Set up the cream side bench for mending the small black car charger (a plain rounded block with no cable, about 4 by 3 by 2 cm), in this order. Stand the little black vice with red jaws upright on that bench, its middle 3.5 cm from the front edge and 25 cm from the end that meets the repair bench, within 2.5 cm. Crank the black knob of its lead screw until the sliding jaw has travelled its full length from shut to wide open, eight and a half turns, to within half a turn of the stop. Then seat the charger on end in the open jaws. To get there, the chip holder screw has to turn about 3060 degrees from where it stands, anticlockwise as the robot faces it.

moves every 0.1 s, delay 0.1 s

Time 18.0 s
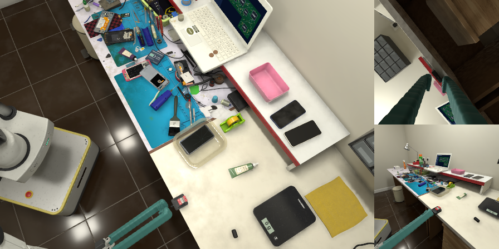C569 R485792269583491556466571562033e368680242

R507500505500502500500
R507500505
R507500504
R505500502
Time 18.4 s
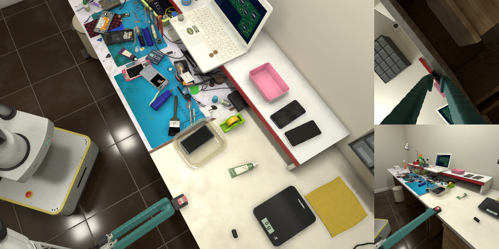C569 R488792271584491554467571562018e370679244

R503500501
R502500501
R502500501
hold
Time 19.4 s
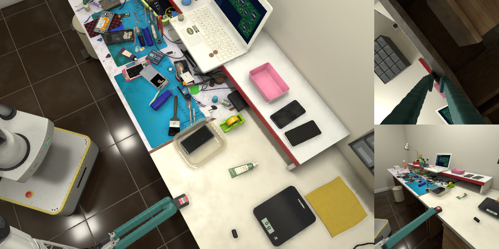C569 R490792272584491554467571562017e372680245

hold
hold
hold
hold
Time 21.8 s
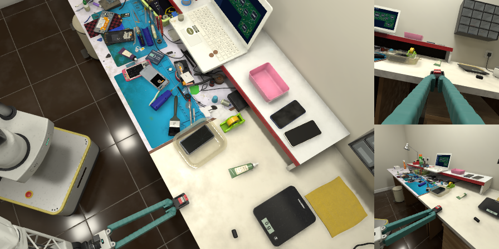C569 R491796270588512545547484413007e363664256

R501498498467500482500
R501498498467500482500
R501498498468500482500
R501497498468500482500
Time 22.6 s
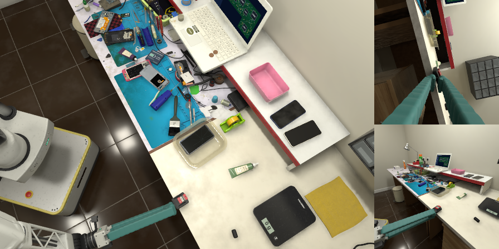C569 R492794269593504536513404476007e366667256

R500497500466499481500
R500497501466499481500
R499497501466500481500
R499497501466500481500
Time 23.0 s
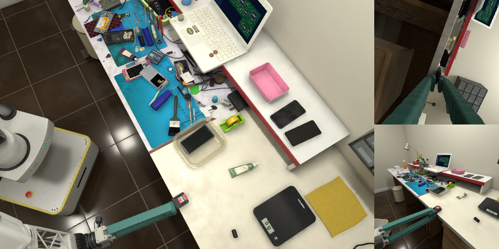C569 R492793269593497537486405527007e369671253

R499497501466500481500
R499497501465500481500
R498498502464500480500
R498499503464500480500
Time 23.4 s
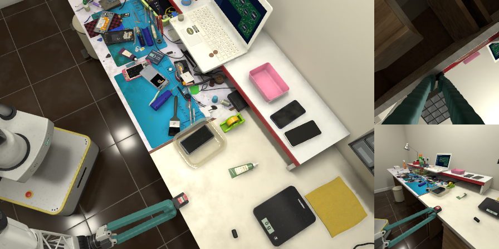C569 R491791269591491540464438569007e372676249

R498499503466500482500
R499499502470500484500
R499501502478499489500
R500501501490500494500
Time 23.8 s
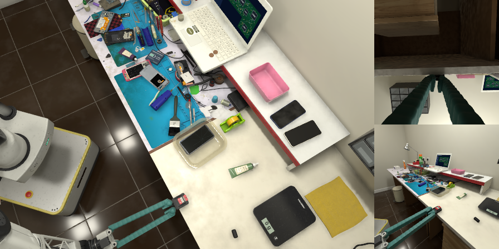C569 R490791270588488545454490588007e372679246

hold
R500500501500500500500
hold
R500500500
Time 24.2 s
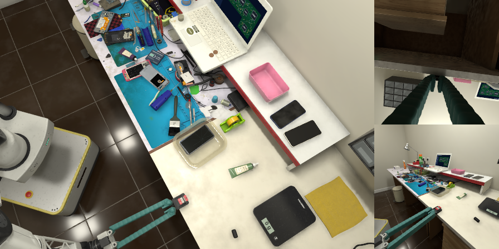C569 R490791271588488547453501588007e373680246

hold
R500500500500500500511
hold
hold
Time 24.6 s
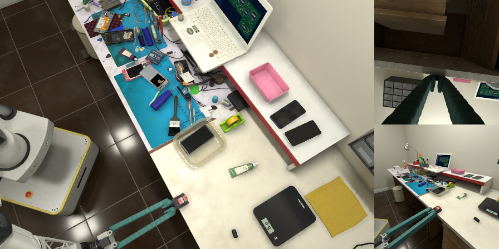C569 R490791271587488547453501588007e373680245

hold
hold
hold
R499500499505500503500
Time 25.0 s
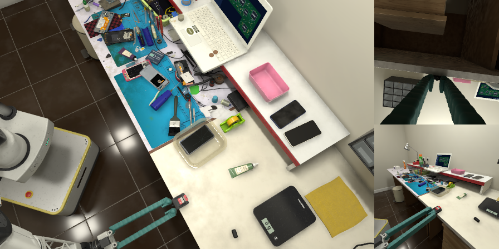C569 R490791271587488547453501588018e373680246

R498500498515500508500
R499500497524500513500
R500501497531500517500
R501501497535500519500
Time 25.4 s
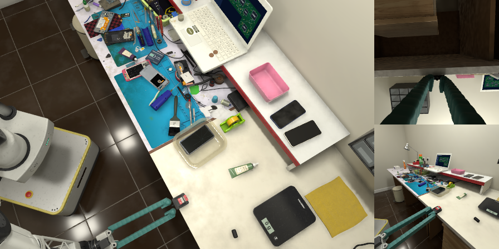C569 R490791270589488545454477586018e372679246

R501502498536500519500
R501502498535501519500
R501502498535500519500
R501501498535500519500
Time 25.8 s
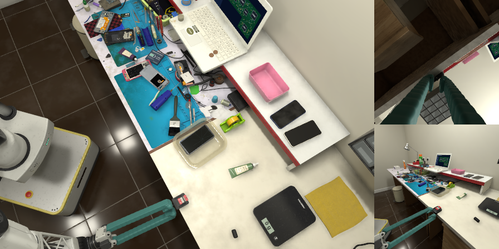C569 R490792269592492539468426559018e371676249

R500503498534500519500
R500503499533500519500
R500503500533500519500
R500502501534500519500
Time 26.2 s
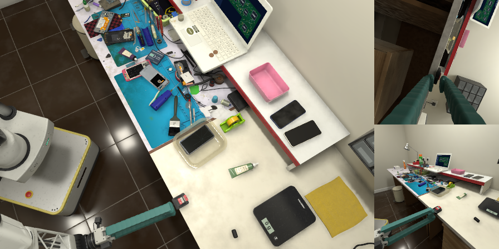C569 R491793268593498537492401513018e369672252

R500503500534500519500
R499503500533500519500
R499502501532500518500
R499502502532500518500
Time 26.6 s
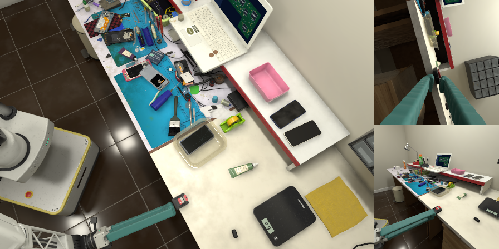C569 R490795268593504537519409463018e366667254

R499503502533500518500
R499502502533500518500
R499501503532500518500
R498500503532500518500
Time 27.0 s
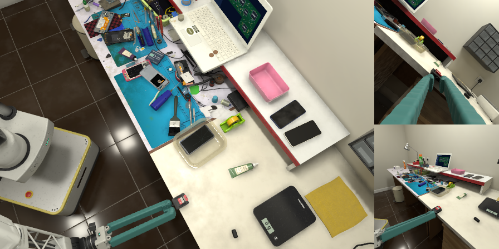C569 R490796269591509541539446425018e363665255

R499501503533500518500
R499500503533499518500
R499500503533499518500
R498499502533500518500
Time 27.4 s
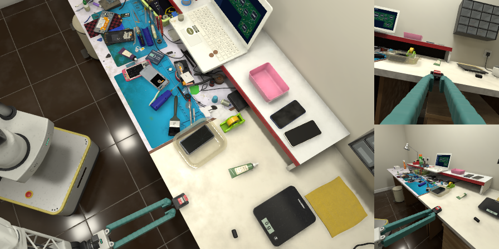C569 R489796270588512546547499412018e362665255

R499499503533500518500
R498498503533500518500
R499499502534500518500
R499498502534500518500
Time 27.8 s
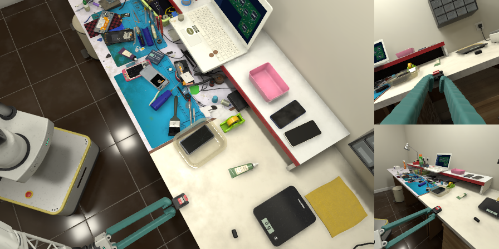C569 R489796271585511552539553425018e363666253

R499498502535500518500
R499496501536500518500
R499496501537500519500
R499497501538500520500
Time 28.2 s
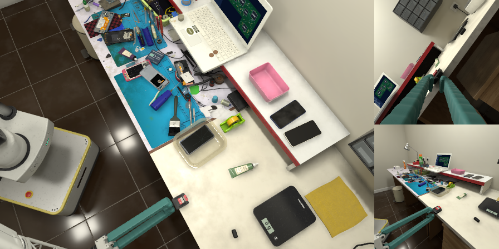C569 R488795272583506556518591464018e365671249

R500497500539500520500
R501496499539500519500
R501496500538500519500
R501497500536500518500
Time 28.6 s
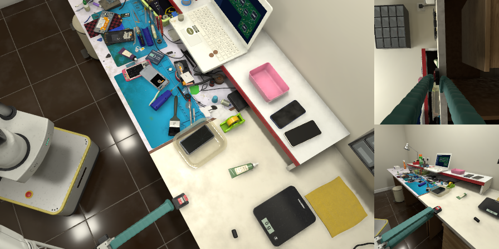C569 R488793272582498557488597520018e368676246

R501497499531500516500
R502499500523500512500
R503499501512500505500
R504500501
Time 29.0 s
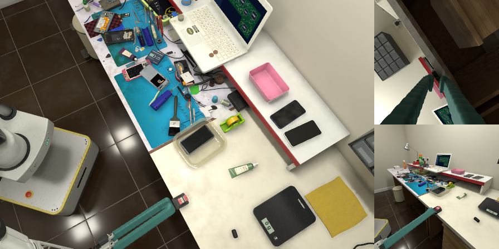C569 R489792272584493554467573560018e370679245

R503500501
R502500502
hold
hold
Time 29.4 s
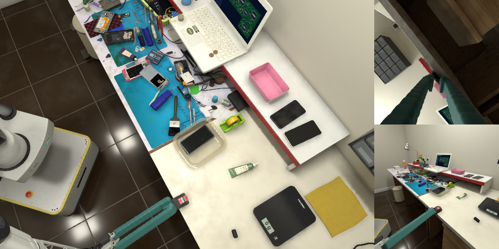C569 R490792272584491554467571562018e372680245

hold
R500500500500500500482
hold
hold
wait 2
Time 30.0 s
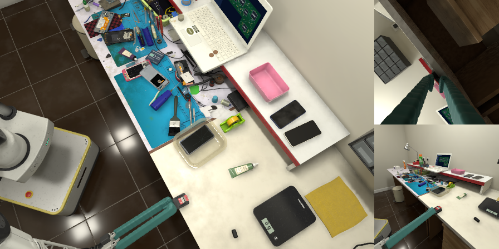C569 R490792272584491554467571562013e372680245

hold
hold
hold
R499499501496500498500
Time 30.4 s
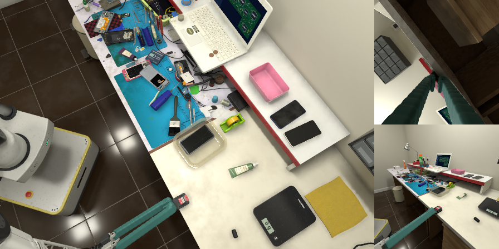C569 R490792272584491554467571562007e372680245

R499499501486500493500
R499499501476500488500
R500501501469500484500
R499502501464500481500
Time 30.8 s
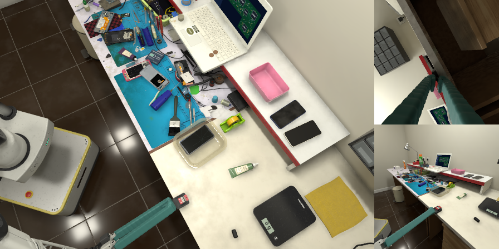C569 R490792273583494555475585547007e371678246

R499503501462500480500
R500502500462500480500
R500503500462500480500
R500503499462500480500
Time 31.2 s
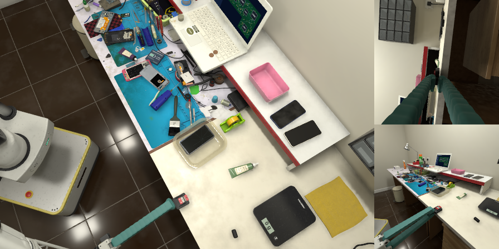C569 R490793273582501557503600494007e368674248

R500503499463500480500
R500502499464500481500
R501502498465501482500
R501502498466501482500
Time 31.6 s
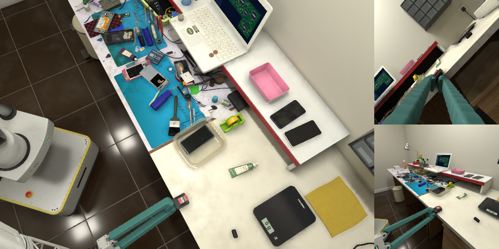C569 R490795273583507555531577443007e365669251

R501501498466500482500
R501501498466500483500
R502502497466500483500
R502502497467500483500
